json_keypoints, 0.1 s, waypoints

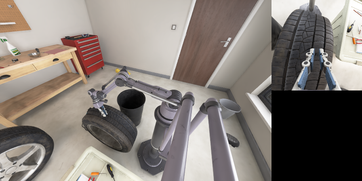R 513 74 687, -42 11 -90, -19 96 20, 13. Camera 37 403 1396, 33 -69 -64, -90 -43 0
{"arm": {"points": [562.9, 61.2, 795.5, 516.1, 58.0, 683.8, 509.9, 90.1, 690.4]}}

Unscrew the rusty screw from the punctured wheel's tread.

{"arm": {"points": [558.9, 55.1, 802.6, 512.7, 58.4, 690.7, 510.4, 90.9, 697.5]}}
